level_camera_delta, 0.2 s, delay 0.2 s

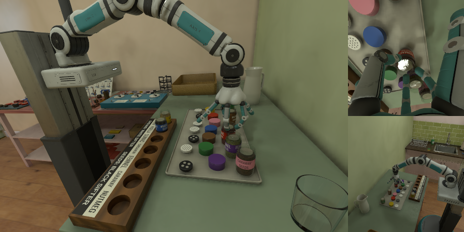R 190 292 557, 0 100 0, 12 0 -99, 46, tips 0 -30 147, 112 -37 129, 18 25 147, -18 26 147, -111 -36 131. Base. Camera 390, -4 40 92, 100 9 0

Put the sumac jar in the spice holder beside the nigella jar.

R500500500500500500481t500516492i493502506m492489494r509487493l507502506
